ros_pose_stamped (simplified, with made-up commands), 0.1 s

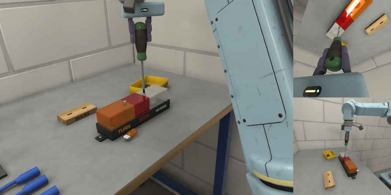R 547 -214 236, -1 1 -100, 57 82 0, 31. Camera 87 220 352, 64 -65 -42, -73 -69 -5
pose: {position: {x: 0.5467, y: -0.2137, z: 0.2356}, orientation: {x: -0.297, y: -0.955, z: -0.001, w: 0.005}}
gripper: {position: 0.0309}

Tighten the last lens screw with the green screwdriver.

pose: {position: {x: 0.5451, y: -0.2106, z: 0.2495}, orientation: {x: -0.276, y: -0.961, z: 0.002, w: 0.001}}
gripper: {position: 0.0219}
